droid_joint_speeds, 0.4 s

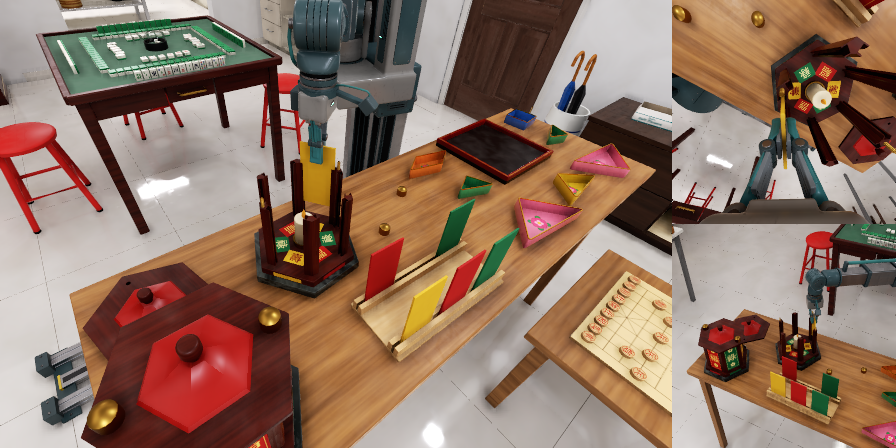R joints -63 100 131 113 0 -100 -77, 368 616 213, 0 0 -100, 64 77 0, 3. Torso joints 605. Base. Camera 574 1157 577, -31 -65 -69, -92 39 5

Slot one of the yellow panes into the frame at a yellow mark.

[0.00, -0.10, -0.006, -0.005, 0.00, 0.10, 0.00, 1.00, 0.000, 0.000, 0.000, 0.000]
